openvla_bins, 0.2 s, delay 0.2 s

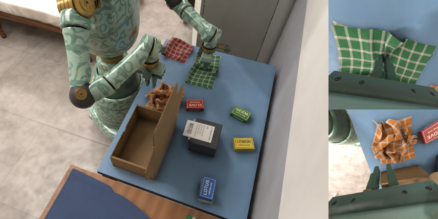R -55 -108 1195, -1 56 83, 94 29 -19, 18. L 205 -207 1413, 0 57 82, -31 78 -54, 7. Base. Camera 1063, 0 -56 -83

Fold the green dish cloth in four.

128 128 128 128 128 128 42 128 127 126 128 128 128 9 128 128 128
